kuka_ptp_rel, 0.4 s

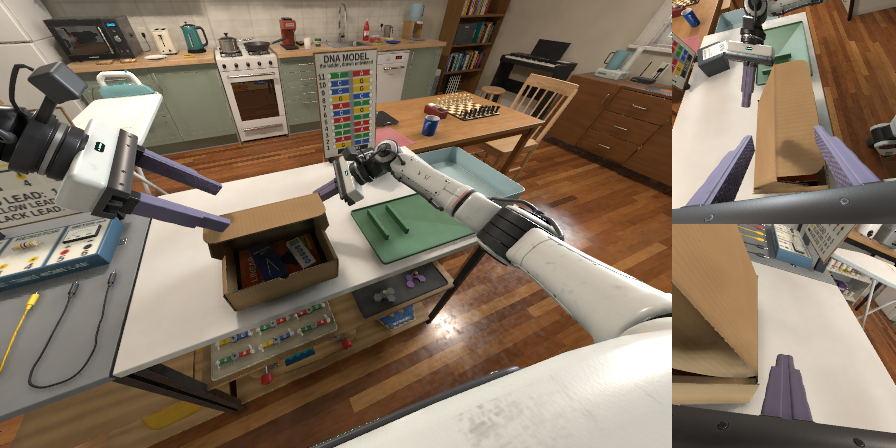R joints 58 29 -51 60 -78 63 -79, 645 -90 100, 25 78 -58, 96 -14 23, 0. L joints 62 37 -34 104 -90 91 -28, 490 88 267, 17 -64 -75, -99 -14 -11, 83. Torso joints 370. Base. Head -17 46. Camera 147 -24 520, 67 -21 -72, -30 -96 0

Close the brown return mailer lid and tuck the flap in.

R: PTP_REL {A1 1.59, A2 -7.24, A3 -2.70, A4 -7.77, A5 -0.35, A6 -0.55, A7 10.79}
L: PTP_REL {A1 6.31, A2 -13.45, A3 -6.34, A4 -11.17, A5 -2.41, A6 0.88, A7 14.21}
SET_torso({t1 -1.5})
